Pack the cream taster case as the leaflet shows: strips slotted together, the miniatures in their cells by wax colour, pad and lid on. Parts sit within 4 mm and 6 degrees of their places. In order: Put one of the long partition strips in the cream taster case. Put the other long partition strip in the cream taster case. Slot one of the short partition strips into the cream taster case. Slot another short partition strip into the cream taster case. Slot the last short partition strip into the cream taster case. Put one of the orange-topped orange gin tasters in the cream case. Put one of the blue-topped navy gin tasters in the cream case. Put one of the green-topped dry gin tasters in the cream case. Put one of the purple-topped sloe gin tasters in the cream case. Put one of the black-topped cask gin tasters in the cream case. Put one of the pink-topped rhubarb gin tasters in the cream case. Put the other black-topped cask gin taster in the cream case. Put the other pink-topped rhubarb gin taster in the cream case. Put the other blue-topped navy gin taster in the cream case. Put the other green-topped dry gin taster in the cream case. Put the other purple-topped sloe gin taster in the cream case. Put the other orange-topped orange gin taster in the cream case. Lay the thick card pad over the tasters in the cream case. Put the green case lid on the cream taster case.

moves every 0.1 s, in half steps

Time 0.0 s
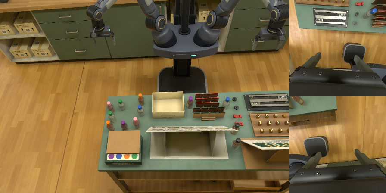C556 R411748518500600500400500507110e464675575 L640744482500600500400500507110e622676558

R500498503 L500498503
B503498500
B511493501
B523486502
B534479504
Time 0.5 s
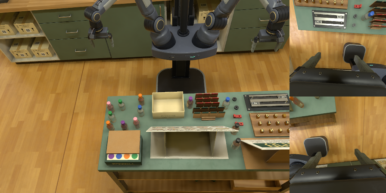C556 R408747513500600500400500506110e461675571 L636744477500600500400500506110e619676554

B543473504
B550469505
B554467505
R500500500 L500500500 B556466506
B556466506
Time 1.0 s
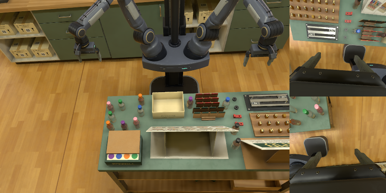C556 R391748484500600500400500504110e444675545 L620744452500600500400500504110e603676530

B553468505
B544472504
B537477504
B527484503
B516491501
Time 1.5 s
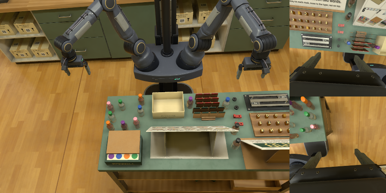C556 R378748462500600500400500503110e430675522 L608744434500600500400500503110e589676511

hold
hold
hold
hold
hold
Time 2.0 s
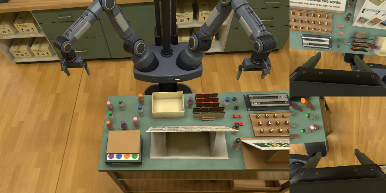C556 R378748462500600500400500503110e429675521 L608744434500600500400500503110e588676509

hold
hold
R500498503500500500460
R500498503500500500460
R501498501500500500460
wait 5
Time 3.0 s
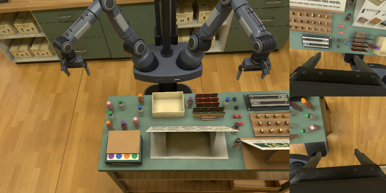C556 R379748462500600500400500503102e429675520 L608744434500600500400500503110e588676509

R500500503500500500460
R500500503500500500460
R500500503500500500460
R500498503500500500460
hold
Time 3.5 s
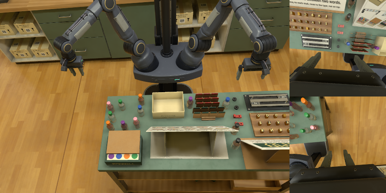C556 R379748462500600500400500503030e428675520 L608744434500600500400500503110e588676509

hold
R501500501
R514502497500496500500
R534504492500490500500
R565510484500482500500
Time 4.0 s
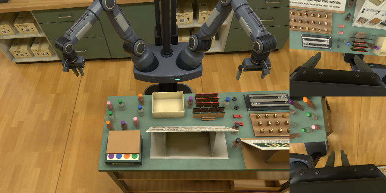C556 R382748461500600501400500500019e429675521 L608744434500600500400500503110e588676509

R592516478499476501500
R615522472499470499500
R628526468499468499500
R629528467500466500500
R631528468500466500500
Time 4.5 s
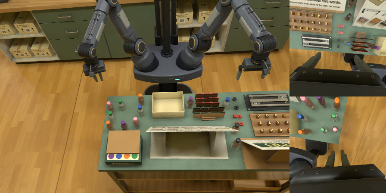C556 R411755453499600500404499473019e431675526 L608744434500600500400500503110e588676509

R631528468499466499500
R632528467500464497500
R634528466500464497500
R634528466499464499500
R631528466499466499500
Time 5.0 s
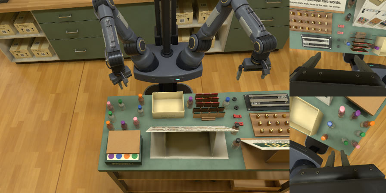C556 R445762444500600500417500444019e427676515 L608744434500600500400500503110e588676509

R631528466500466500500
R635528464500464497500
R632526467500464497500
R632526467499466499500e529532383
R631528466499466499500
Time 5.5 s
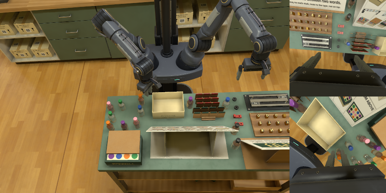C556 R480769435499600500438500421019e429682487 L608744434500600500400500503110e588677509

R631528466499466499500
R634528466499464499500
R629528467499464499500
R628528465499466499500
R632528464499464499500
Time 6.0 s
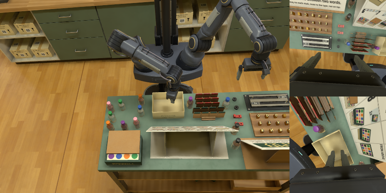C556 R514777427500600500466500406019e449693462 L608744434500600500400500503110e588677509

R631528463499466499500
R622530465499468499500
R611534468499470499500
R585536476499476499500e578562472
R560538481499482499500
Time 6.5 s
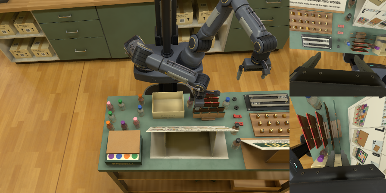C556 R545786419500600501493501400019e476709450 L608744434500600500400500503110e588677509

R528530489
R510520496
R500508500
hold
R497500500
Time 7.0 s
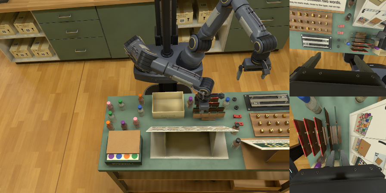C556 R549791417500600500497500400019e480713449 L608744434500600500400500503110e588677509

hold
R499498501500498500500
hold
hold
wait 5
L496496504
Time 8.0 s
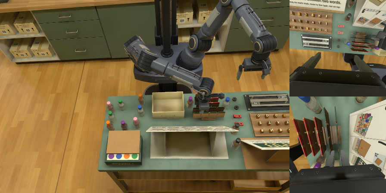C556 R549791417500600500498500400019e480713449 L608744434500600500400500503110e588677509

hold
hold
hold
R496504501
R494508500500502500500
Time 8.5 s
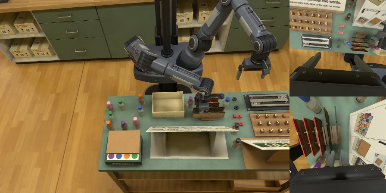C556 R549791417500600500498500400019e480713449 L608744434500600500400500503110e588677509

R494518497
R494528497
R494534500
R496534501
R497526503
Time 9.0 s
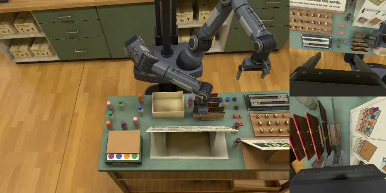C556 R548799416500600500497500400019e480716447 L608744434500600500400500503110e588677509

R499516501
R499506501
hold
hold
R499498501499500499481
hold
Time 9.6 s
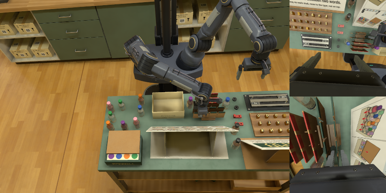C556 R548801416500600500497500400016e480717447 L608744434500600500400500503110e588677509

hold
hold
hold
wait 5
R496496504
hold
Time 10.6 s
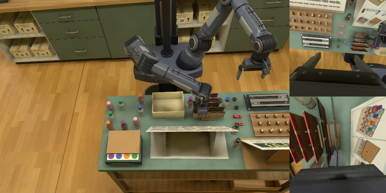C556 R548801416501600500497500400002e480717447 L608744434500600500400500503110e588677509

hold
hold
R500490503 L497498503500500500460
R500478503 L496498501500502500460
R496458504 L489504500500510500460
R487440504 L479514498500520500500
